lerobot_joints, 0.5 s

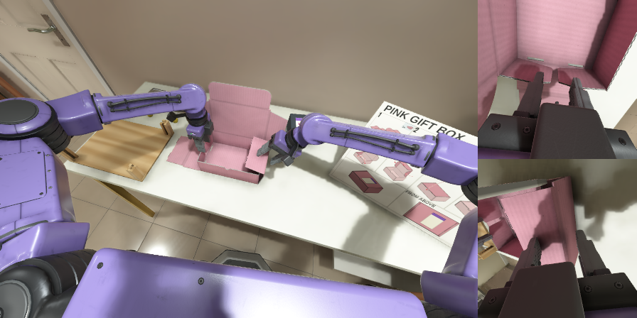R joints 99 43 68 105 -57 -52 74, 495 -48 85, 7 53 -85, -12 -84 -53, 54. L joints 104 42 65 95 -53 -89 -23, 526 195 81, -2 0 -100, -99 15 2, 41. Torso joints 715. Base. Head 7 56. Camera 118 7 619, 55 7 -83, 12 -99 0
{"right_j1.pos": 98.9, "right_j2.pos": 42.7, "right_j3.pos": 68.5, "right_j4.pos": 105.1, "right_j5.pos": -57.5, "right_j6.pos": -51.7, "right_j7.pos": 73.6, "right_grip.pos": 58, "left_j1.pos": 104.1, "left_j2.pos": 42.3, "left_j3.pos": 65.2, "left_j4.pos": 94.9, "left_j5.pos": -53.4, "left_j6.pos": -89.2, "left_j7.pos": -23.3, "left_grip.pos": 43, "t1.pos": 714.9, "forward.pos": 0.0, "left.pos": 0.0, "turn_left.pos": 0.0, "pan.pos": 7.2, "tilt.pos": 56.4}

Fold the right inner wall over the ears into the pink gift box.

{"right_j1.pos": 105.5, "right_j2.pos": 25.7, "right_j3.pos": 62.2, "right_j4.pos": 97.2, "right_j5.pos": -57.3, "right_j6.pos": -61.4, "right_j7.pos": 88.5, "right_grip.pos": 57, "left_j1.pos": 102.7, "left_j2.pos": 42.1, "left_j3.pos": 64.8, "left_j4.pos": 94.4, "left_j5.pos": -54.2, "left_j6.pos": -88.1, "left_j7.pos": -23.9, "left_grip.pos": 45, "t1.pos": 714.7, "forward.pos": 0.0, "left.pos": 0.0, "turn_left.pos": 0.0, "pan.pos": 7.2, "tilt.pos": 56.4}
